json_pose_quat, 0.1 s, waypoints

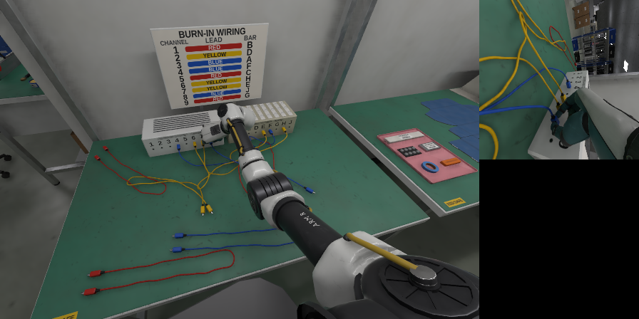R 716 -204 874, 60 -7 -80, 11 99 0, 4, tips 16 34 122, 16 60 124, 7 45 63, -10 43 56, -22 42 51. Base. Head -25 44. Camera 89 -38 1435, 62 -30 -73, -42 -91 2
{"arm": {"position": [0.716, -0.204, 0.874], "rotation": [0.317, 0.053, 0.947, -0.020], "gripper": 0.004, "thumb": [0.016, 0.034, 0.122], "index": [0.016, 0.060, 0.124], "middle": [0.007, 0.045, 0.063], "ring": [-0.010, 0.043, 0.056], "little": [-0.022, 0.042, 0.051]}, "base": [0.000, 0.000, 0.000], "head": [-0.437, 0.769]}

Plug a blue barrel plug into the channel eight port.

{"arm": {"position": [0.710, -0.203, 0.884], "rotation": [0.318, 0.054, 0.946, -0.020], "gripper": 0.006, "thumb": [0.016, 0.032, 0.123], "index": [0.016, 0.061, 0.124], "little": [-0.021, 0.042, 0.051]}, "head": [-0.419, 0.768]}
